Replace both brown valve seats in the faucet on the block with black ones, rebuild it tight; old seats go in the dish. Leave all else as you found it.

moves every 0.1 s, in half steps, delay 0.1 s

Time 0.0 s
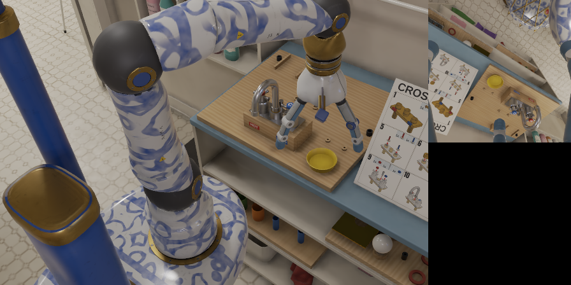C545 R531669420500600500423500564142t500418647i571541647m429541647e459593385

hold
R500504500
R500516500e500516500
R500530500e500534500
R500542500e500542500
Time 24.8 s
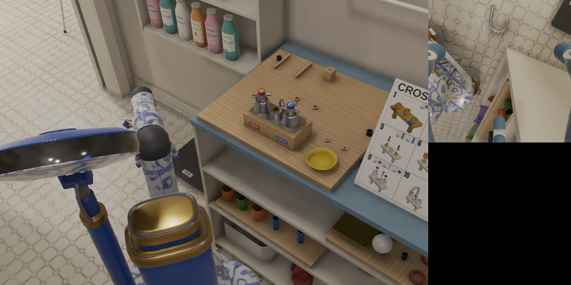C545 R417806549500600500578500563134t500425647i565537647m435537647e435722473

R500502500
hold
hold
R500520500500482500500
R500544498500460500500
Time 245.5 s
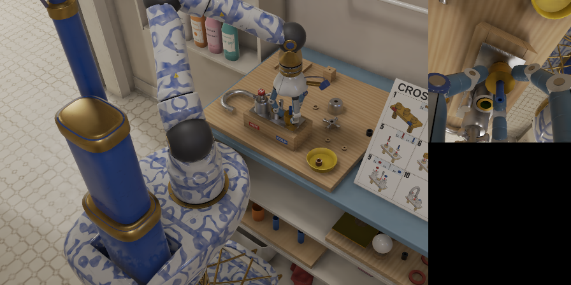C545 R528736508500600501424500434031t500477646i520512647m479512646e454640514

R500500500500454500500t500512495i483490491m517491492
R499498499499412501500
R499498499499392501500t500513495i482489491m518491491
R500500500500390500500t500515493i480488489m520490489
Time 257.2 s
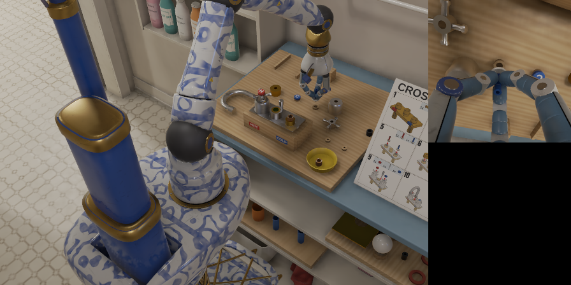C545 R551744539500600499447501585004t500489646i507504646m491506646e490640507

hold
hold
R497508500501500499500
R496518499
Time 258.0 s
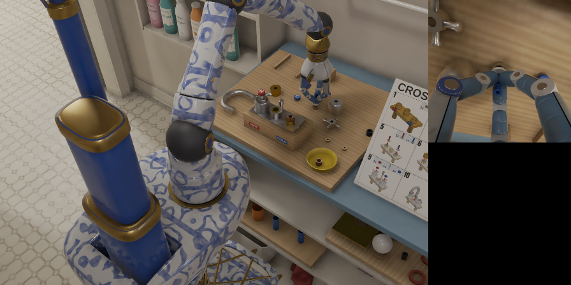C545 R551750539501600500447500585004t500489646i507504646m491506646e491642508

R500510500
hold
hold
Rt500504498i495497497m505497497
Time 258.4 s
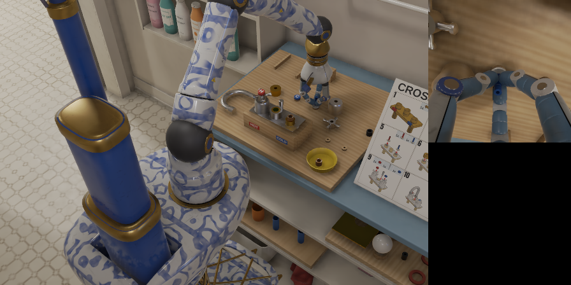C545 R551752539501600500447500585004t500489646i507504646m491506646e492642509

Rt500501500i499500500m501500500
Rt500499500i501500500m499500500
Rt500498500i501501500m499501500
Rt500498500i502501500m498501500
Rt500497500i502501500m498501500
Rt500493500i509505500m493504500
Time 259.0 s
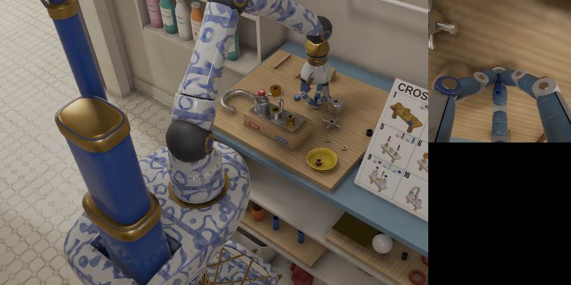C545 R551752539501600500447500585009t500487646i509505646m488507646e492642509

Ri508505500m494503500
hold
hold
R500486500
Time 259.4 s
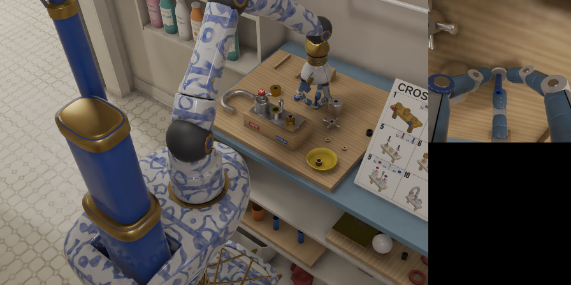C545 R551752539501600500447500585024t500480646i517510646m483510646e492642509

R500460500
R499440499
R497430497e477476483
R488434483e471470475
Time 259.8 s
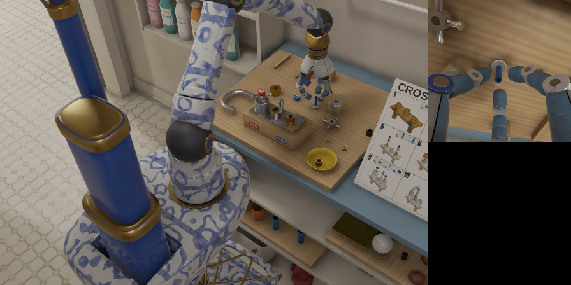C545 R551743539501600500447500585024t500480646i518510646m482510646e488638505

R469448460
R452462434
R437470415
R429480407
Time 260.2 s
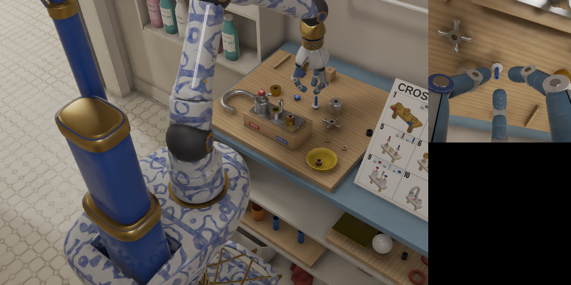C545 R543732528501600501447500585025t500480646i518510646m482510646e479627491

R429490407500502503500
R443506423
R462522450
R481530474
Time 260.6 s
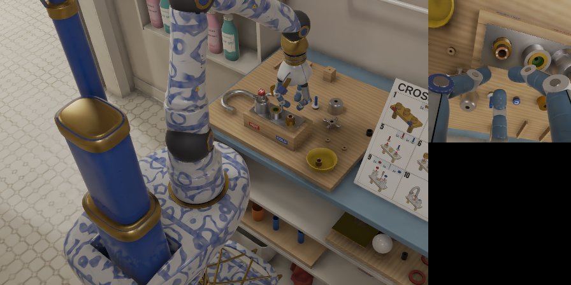C545 R530731510501600502448499585025t500480646i518510646m482510646e473621475

R493532490
R497526497
hold
hold
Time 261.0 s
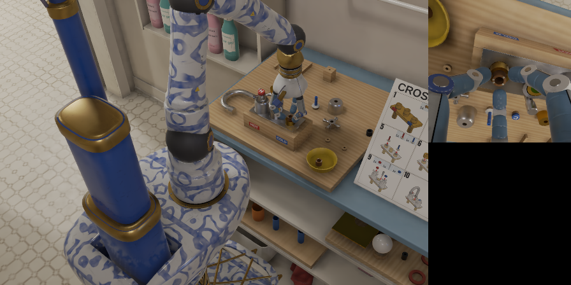C545 R528737508500600501448499585025t500480646i518510646m482510646e474621477

hold
R501500501499500501500t500504500i496498500m504498500
hold
R503500500t500504500i496498500
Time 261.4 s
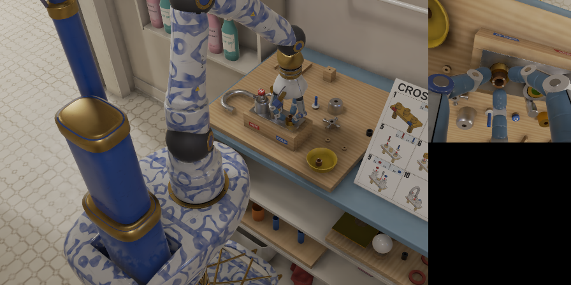C545 R528737508500600500448500585021t500482646i516509647m484509646e474622478

R501500499499500499500t500504500i496498500m504498500
R500500500t500504500i496498500m504498500
Rt500504500i500500499m504498500
Rt500502499i496497498m503498498
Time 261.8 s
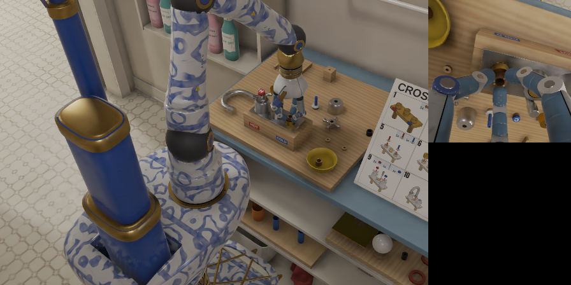C545 R528737508500600500448500585014t500486647i513508647m487508647e474622478

R500498500t500505497i491495495m507496495
R501482499i490494495m508495495
R504466493t500506497m507495496
R515476476
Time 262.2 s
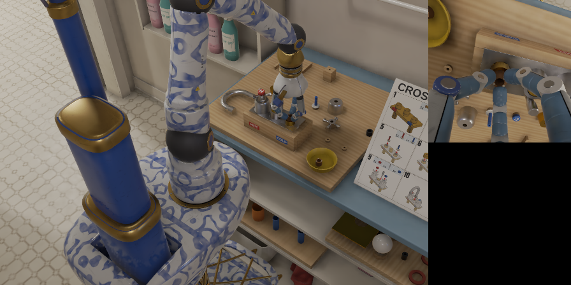C545 R528735508500600500448500585013t500486646i512507646m488507646e473621475

R529500456
R544522434m508496496
R552536420
R554544418t500507496i491495495m509495495e546518533
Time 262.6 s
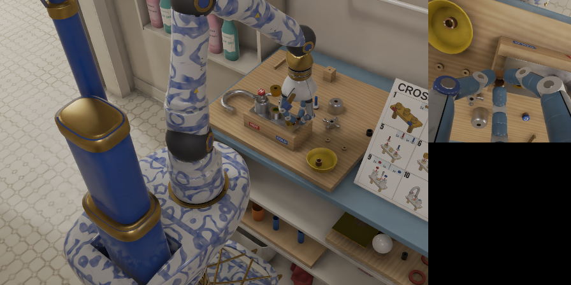C545 R536736496500600500448500585012t500486646i512507646m488507646e478622476

R551542424t500508496i489494494m510494495e550520532
R537532441t500509496m511494494e541516518
R522518463i489493494
R511508483
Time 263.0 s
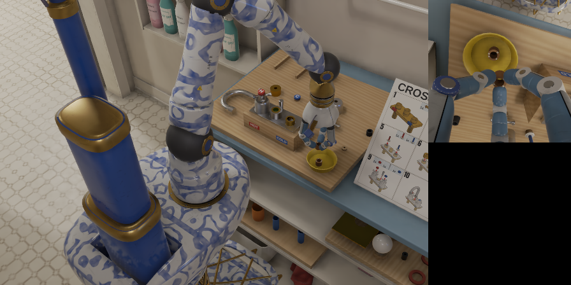C545 R545744482499600500448499585012t500486646i512507646m488507646e487625481

hold
hold
hold
R503508503506518497500
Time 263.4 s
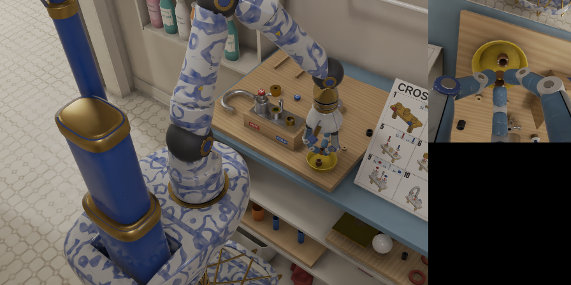C545 R546745480500600500448500585012t500486646i512507646m488507646e488625481

R506518506513534493500
R506526506517544491500
R504530507518544490500
R503530503511528494500
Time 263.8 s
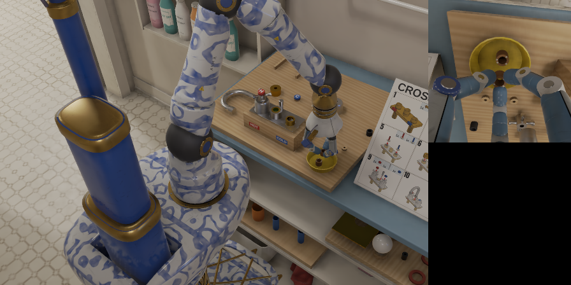C545 R547749482506599509472493596012t500486646i512507646m488507646e490626480

R500528500504510499500
R500518500
hold
hold
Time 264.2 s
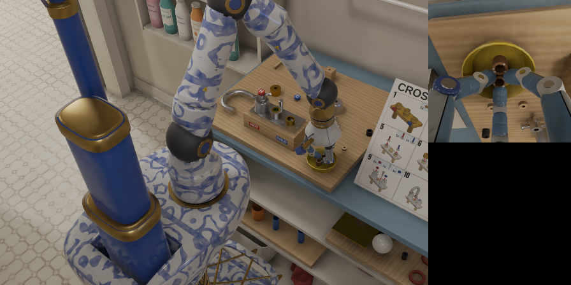C545 R548754482509599511479490597012t500487646i512507646m488507646e493627480

hold
Rt500506497i491495496m507495496
Rt500502499i497498499m503498499
Rt500499500i501500500m499500500
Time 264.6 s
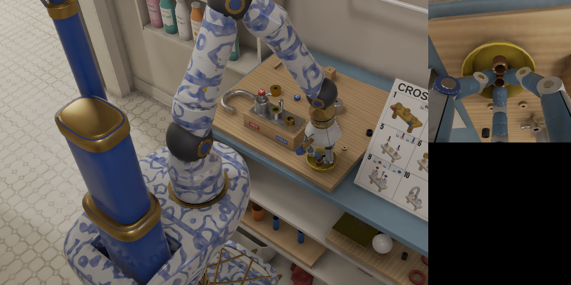C545 R548754482509599512479490597012t500486646i512507646m488507646e493627480

Rt500499500i501500500m499501500
Rt500498500i502501500m499501500
Rm499501500
hold
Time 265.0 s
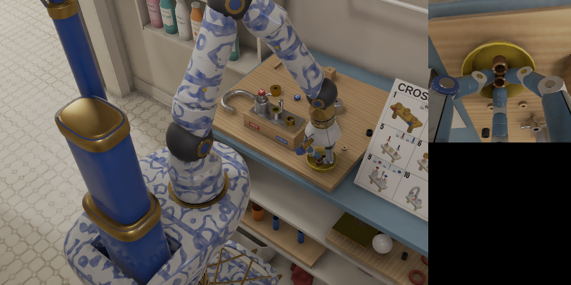C545 R548754482509599512479490597016t500484646i514508647m486509646e493627480

Rt500499500
R500496500t500498500i501501500m499500500
R500482500
R500470500m499500500
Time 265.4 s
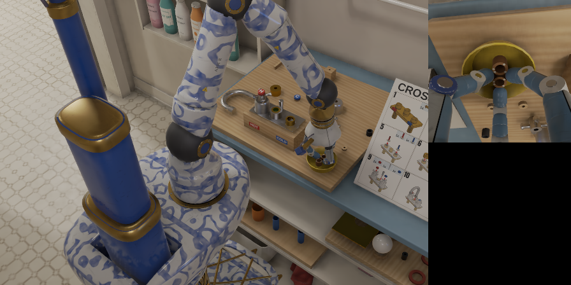C545 R548753482509599512479490597019t500482646i515509647m485509646e492626479

R499478501
R500492500
hold
R500500500
